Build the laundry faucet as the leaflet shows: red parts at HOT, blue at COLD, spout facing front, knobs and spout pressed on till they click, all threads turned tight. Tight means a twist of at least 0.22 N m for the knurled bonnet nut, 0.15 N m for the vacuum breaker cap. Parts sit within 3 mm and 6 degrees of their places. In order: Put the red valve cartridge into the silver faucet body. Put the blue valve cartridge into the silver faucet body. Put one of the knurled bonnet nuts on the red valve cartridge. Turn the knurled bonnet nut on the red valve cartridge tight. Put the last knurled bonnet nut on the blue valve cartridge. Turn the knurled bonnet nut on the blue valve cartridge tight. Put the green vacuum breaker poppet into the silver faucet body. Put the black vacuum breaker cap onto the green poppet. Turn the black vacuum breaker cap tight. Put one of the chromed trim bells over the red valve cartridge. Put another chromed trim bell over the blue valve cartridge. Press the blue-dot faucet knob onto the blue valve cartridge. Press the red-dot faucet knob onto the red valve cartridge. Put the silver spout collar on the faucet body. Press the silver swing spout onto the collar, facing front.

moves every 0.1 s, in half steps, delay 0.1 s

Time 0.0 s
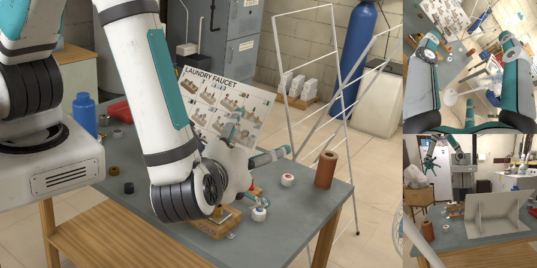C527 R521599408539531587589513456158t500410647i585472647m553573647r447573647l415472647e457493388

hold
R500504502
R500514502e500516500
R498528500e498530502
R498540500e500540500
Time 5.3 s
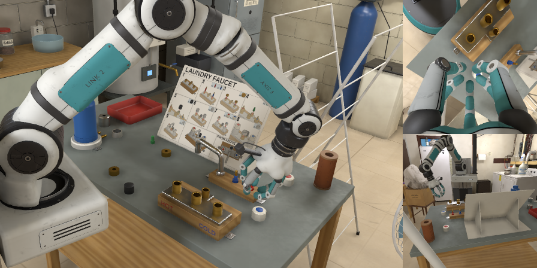C527 R543655471470593520571508570031t500475646i521493645m513518645r487518645l479493645e483537434

R513506568491478482500
R513504570491478482500
R510506573491478482500
R507506575493478482500
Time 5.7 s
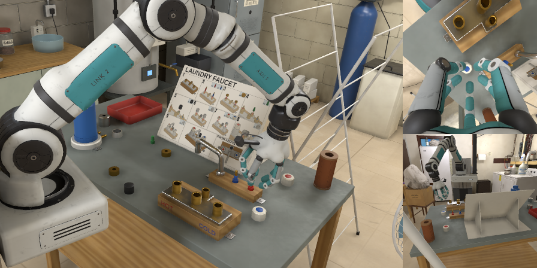C527 R547656486480598508559505581036t500474647i524492646m515521646r485521646l475492646e482539443

R505508578495480483500
R502510580496480481500
R498516579496480481500
R497522575497482483500
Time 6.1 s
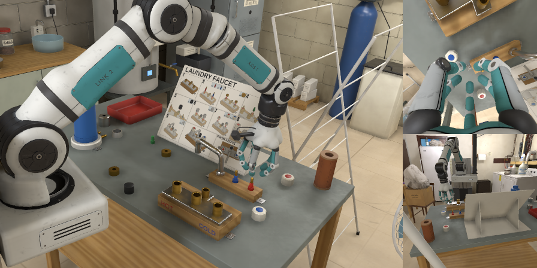C527 R549659504492600502546502589036t500474647i524492646m515521646r485521646l475492646e481543453

R497528555498486487500
R496530530500492492500
R498520510
hold
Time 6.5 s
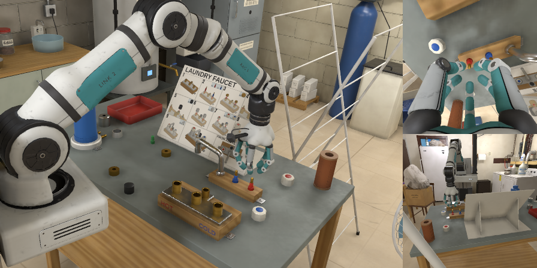C527 R548665514500600499538501593036t500474647i524492646m515521646r485521646l475492646e480548461

hold
hold
hold
R500498498
R502508498
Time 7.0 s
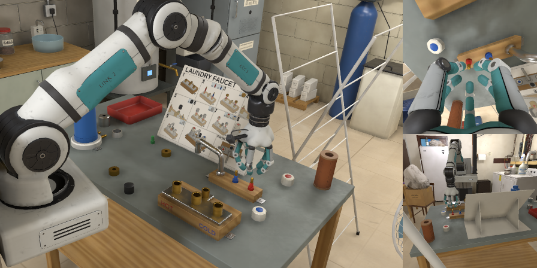C527 R548666515500600500538500593036t500474647i524492646m515521646r485521646l475492646e480549461

R505526497
R505542497502500500500
R503550496
R501546496
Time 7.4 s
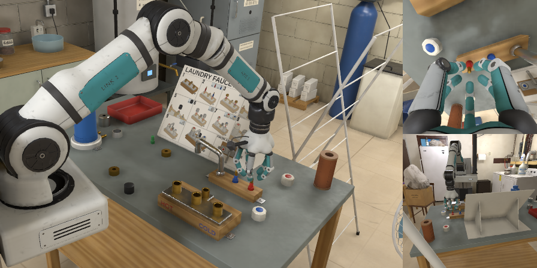C527 R550672515500600500538500592036t500474647i524492646m515521646r485521646l475492646e482552462

R498534498
R498520498
hold
hold
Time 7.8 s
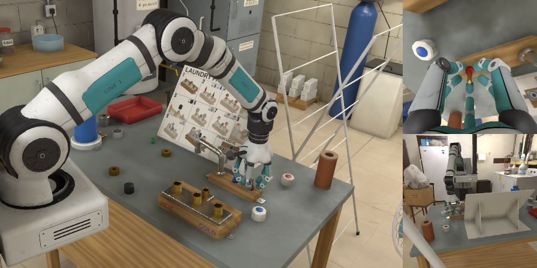C527 R550679515500600500538500592036t500474647i524492646m515521646r485521646l475492646e484556464

hold
hold
hold
R499496496
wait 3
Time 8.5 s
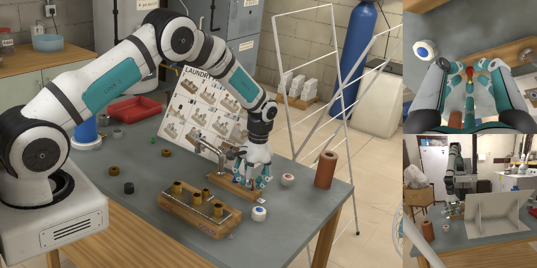C527 R549679514500600500538500593036t500474647i524492646m515521646r485521646l475492646e484556464

Rt500504500i497501501m498498501r502498501l502501501
Rt500505499i496502500m498497500r502497500l504501500
Rt500506500i495502500m497496500r503496500
Rt500505500i494502500m497496500r503496500l505502500
Rt500504500m497496500r503496500l505502500
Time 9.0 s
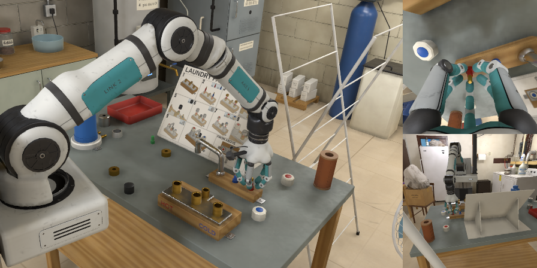C527 R549679514500600500538500593027t500479647i521493647m513518647r487518647l479493646e484556464

Rt500505500i495502500m497496500r503496500
Rt500505500i494502500m497496500r503496500l505502500
Rt500505500i494502500m497496500r503496500l505502500
Rt500505500i494502500m497496500r503496500l505501500
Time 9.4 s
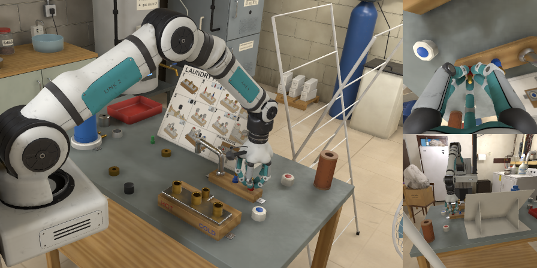C527 R549679514500600500538500593016t500485647i515495647m510513647r490513647l484495647e484556464

Rt500505500i494502499m497495500r503495500l506502500
Rt500505500i493502499m496495500r504495500l506502500
Rt500500499i498500499m499498499r501499499l506502499
Rt500504497i493502496m496495496r504494496l506502496
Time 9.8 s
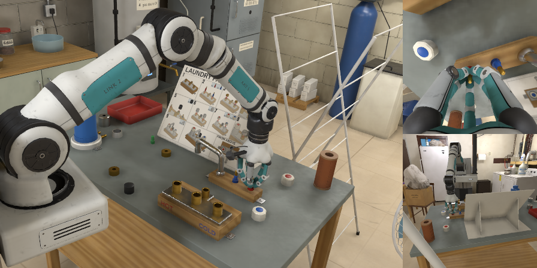C527 R549679514500600500538500593009t500488648i511497648m508510648r492511648l488496648e484556464

Rt500510494i486504491m492489491r508489491l512504491
Rt500514492i480507486m488484487r512484487l518506487
Rt500514492r512484487
R500488498
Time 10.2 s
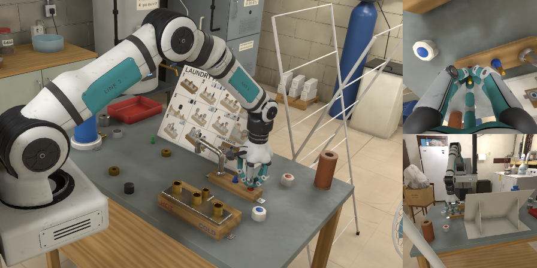C527 R549679514500600500538500593007t500490646i510497647m507509646r493510647l489497646e484556464

R500472498r511484488
R495452497502498498500
R487434495503494495500
R465432493505490493500
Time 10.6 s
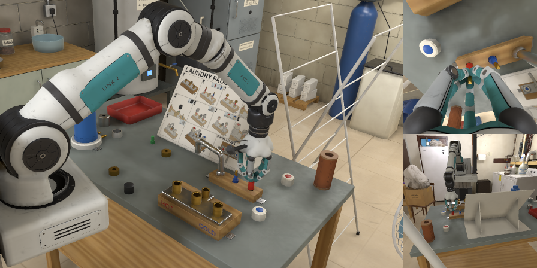C527 R549672514501600501537498593007t500490646i510497647m507509646r493510647l489497646e482552462

R433450489508484491500
R411466484508480489500
R404472481508478489500
R405474477506478491500
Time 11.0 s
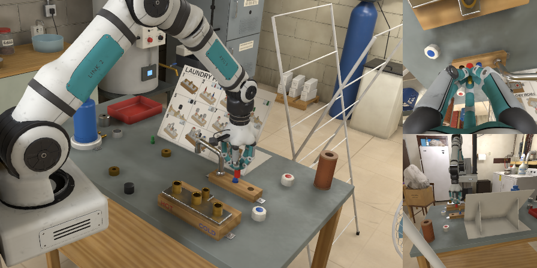C527 R534662512508599507524491597007t500490646i510497647m507509646r493510647l489497646e471537457

R407476473504480493500
R411476468501480496500
R411476464497480504500
R414472462493482507500
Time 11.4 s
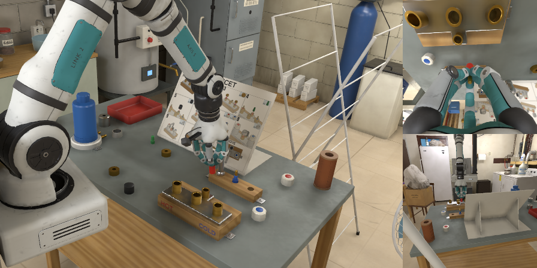C527 R516657508512599511510488599007t500490646i510497647m507509646r493510647l489497646e456524450

R414470462490486510500
R420476464487488512500
R431492466485490513500
R452512476487494512500
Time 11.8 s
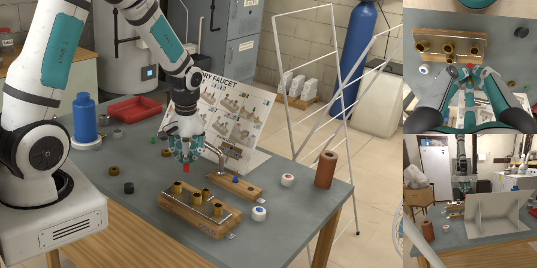C527 R495652499504600504498496600007t500490646i510497647m507509646r493510647l489497646e446518442

R480528488
R497526495
R501512496
hold
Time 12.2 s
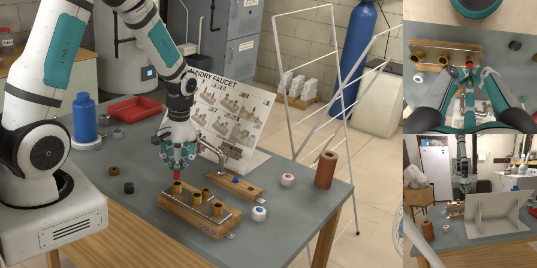C527 R491657497500600500497500600007t500490646i510497647m507509646r493510647l489497646e446519444

hold
hold
R502508500
R504520501
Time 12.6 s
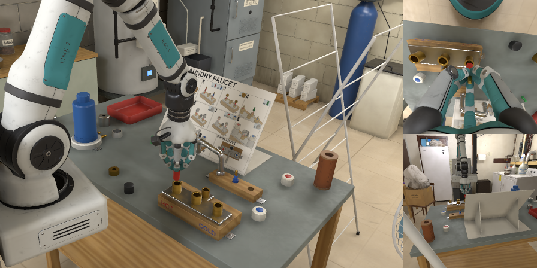C527 R491657497500600500497500600007t500490646i510497647m507509646r493510647l489497646e446519445

R502526498
R501528496
R501526496
R500524498
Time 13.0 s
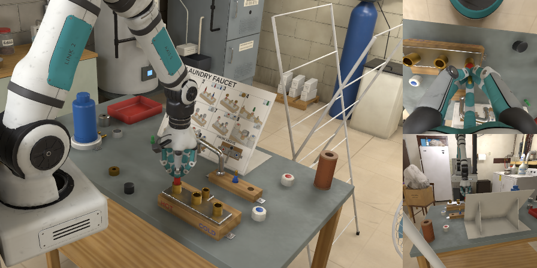C527 R491662498500600500497500600007t500490646i510497647m507509646r493510647l489497646e449521448

R498518498
R498514498
hold
hold
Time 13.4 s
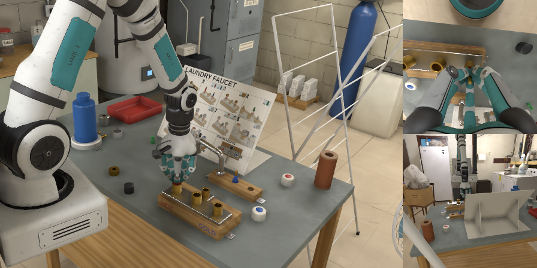C527 R491667497500600500497500600007t500490646i510497647m507509646r493510647l489497646e452523451

hold
Rt500506497i490504495m494493495r506491495l510503495
Rt500499500i499500500m500499500r500499500l501500500
Ri501500500m500501500r500501500l499500500
